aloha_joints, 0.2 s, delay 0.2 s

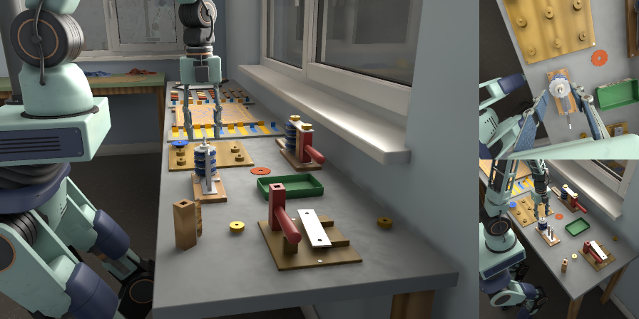R joints 5 17 29 137 -17 29 -53, 331 118 129, 1 0 -100, 100 1 1, 54. Torso joints 336. Base. Camera 268 -857 384, 15 93 -33, 99 -16 -1
[0.088, 0.295, 0.502, 2.387, -0.296, 0.506, -0.922, 0.39, 0.336, 0.000, 0.000, 0.000]

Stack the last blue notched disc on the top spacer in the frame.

[-0.123, 0.320, 0.540, 2.298, -0.294, 0.588, -0.680, 0.50, 0.336, 0.000, 0.000, 0.000]
